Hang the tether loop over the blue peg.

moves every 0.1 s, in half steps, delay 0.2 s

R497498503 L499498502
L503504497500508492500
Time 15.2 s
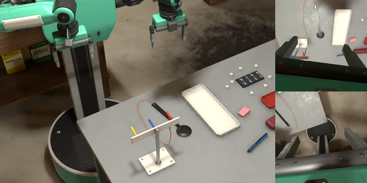C545 R430767554499600500405500469110e338725558 L514778588500600499595500531110e567738664

L512512486499520477497
L520518477497528463500
L523522472497536457491
L525524472498540452500
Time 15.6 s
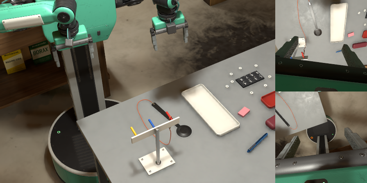C545 R430767554499600500405499469110e338725558 L516780586511599498597489521107e566737661

L527524471498538451491e481482464
L526524469498538452500e482484468
L522524470496540453491e484490469
L520526469496540453500
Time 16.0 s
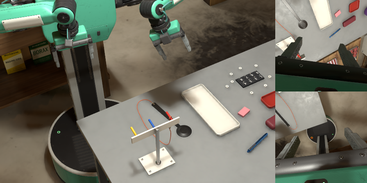C545 R430767554499600500405499469110e338725558 L522785579544589489589455494089e562733654

L520524469498540452491
R498500501 L518524470498540452500
L514526471496540453491
L510526472496540453500e488500472
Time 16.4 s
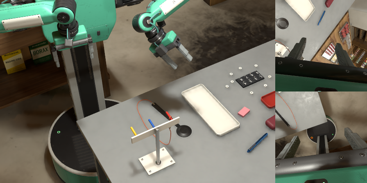C545 R430767554499600500405499469110e338725558 L527791572567569471562427471071e560732647

L507526473496538453491e484500467
L505528474498538452500e490512467
L501530475498540452491e508544472
L498530478496540453500e526570484
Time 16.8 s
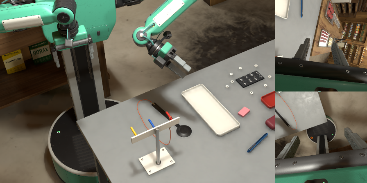C545 R430767554499600500405499469110e338725558 L530798565575542448522411460053e557732641

L494532481496540453491e534582494
L493534483498540452500e533582505
L486534488498540452491e531580514
L481534491496540453500e533578526
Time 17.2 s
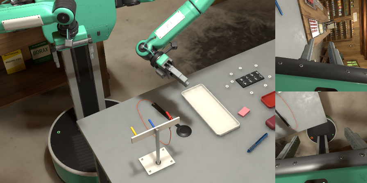C545 R430767554499600500405499469110e338725558 L529805560566515426477411461035e561745638

L479534492496540453492e531572534
L477536492498540452500e530570545
L474536495498542452500e526566553
L474538495496542453500e522560554
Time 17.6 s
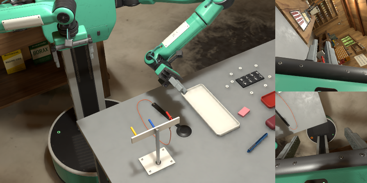C545 R430767554499600500405499469110e338725558 L525813557543494410438426475018e568762642

L475538493496540453500e521552554
Re506504498 L474538491498540452500e516546554
Re506502498 L474538489498542451500e512542548
L476538484498542452500e508534541
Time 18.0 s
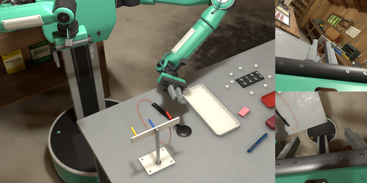C545 R430767554499600500405499469110e338725558 L520822556510483402412453499018e573775654

L481536479498540452500e505530530
L487528471497536457500e501520510
L495518462500528466500e497510490
L501510460500516479500e496506480
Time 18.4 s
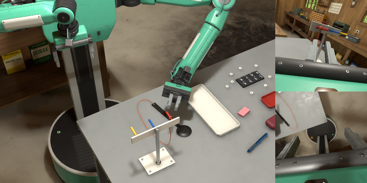C545 R430767554499600500405499469110e338725558 L515830552474483405405488528018e575783663

L502504466e494506475
L499500477501502498500e497502482
hold
hold
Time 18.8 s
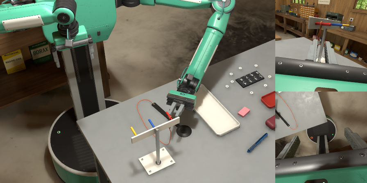C545 R430767554499600500405499469110e338725558 L515833544462487408407500538018e574785660

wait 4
L496496501
hold
hold
L496496499
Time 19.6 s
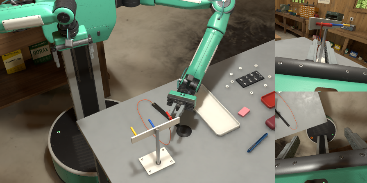C545 R430767554499600500405499469110e338725558 L515833543462488408408500538018e574785659

L493494490
L490492480
L486492473
L487490471
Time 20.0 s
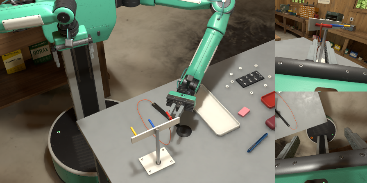C545 R430767554499600500405499469110e338725558 L514832541462488408408500538018e574785658

L488492472
L487492477
L490494480
L491494484
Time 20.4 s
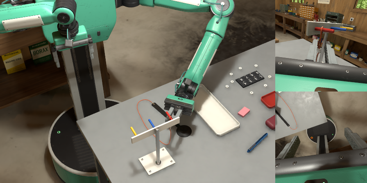C545 R430767554499600500405499469110e338725558 L512831535462488408408500538018e572786653

L493496492
hold
hold
L499498502500500500482
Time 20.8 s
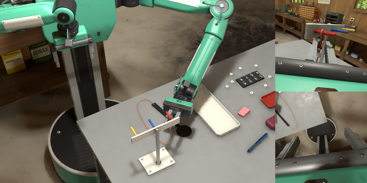C545 R430767554499600500405499469110e338725558 L511830532462488408408500538018e571786650

hold
hold
hold
L496498501
hold
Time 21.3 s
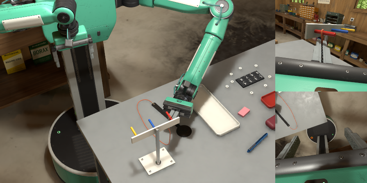C545 R430767554499600500405499469110e338725558 L511830532462488408408500538001e571786650

hold
hold
hold
L495492510
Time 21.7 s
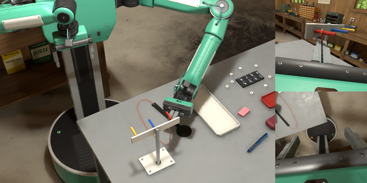C545 R430767554499600500405499469110e338725558 L511830532462488408408500538001e571786650

L489488518e501494504
L485486527e502492508
L483490532
L479492535
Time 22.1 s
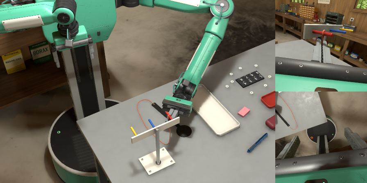C545 R430767554499600500405499469110e338725558 L510829534462488408408500538001e572785651

L477492534
L468494524498500501500
L453494510
L441496491e486506454
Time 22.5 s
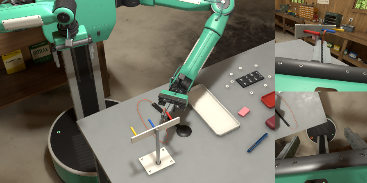C545 R430767554499600500405499469110e338725558 L506828541462488408408500538001e573785655

L438498475
L445498469
L456498471
L470498478
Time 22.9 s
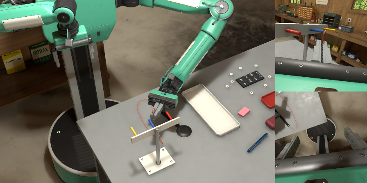C545 R430767554499600500405499469110e338725558 L495827539462487408408500538001e570787647

L480500483
L491498490
hold
hold
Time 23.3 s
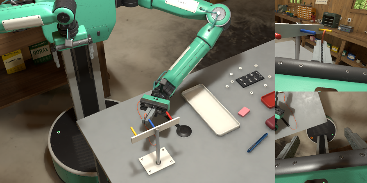C545 R430767554499600500405499469110e338725558 L488828533462487408408500538001e567789640

hold
hold
hold
hold
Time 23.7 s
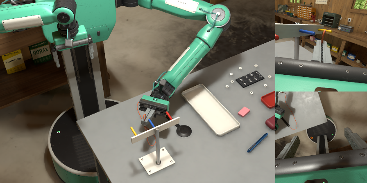C545 R430767554499600500405499469110e338725558 L488827533462487408408500538001e567789639

hold
hold
hold
hold
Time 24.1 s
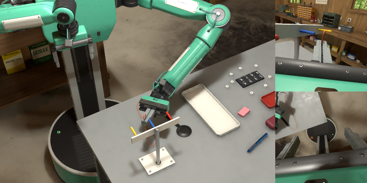C545 R430767554499600500405499469110e338725558 L488827533462487408408500538001e567789639

hold
hold
hold
L507500494
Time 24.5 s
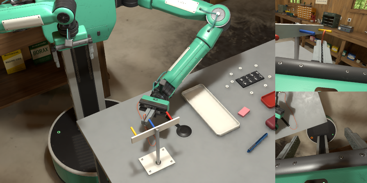C545 R430767554499600500405499469110e338725558 L488827533462487408408500538001e567789639

L517500487
L517500487e499496496
L514500490e498494494
L510500491
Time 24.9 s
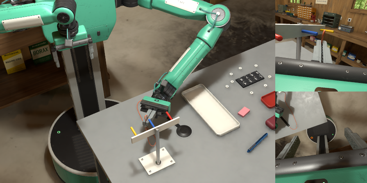C545 R430767554499600500405499469110e338725558 L489828531462487408408500538001e567789639

L510500491
L507500488
L506502484
L507502481
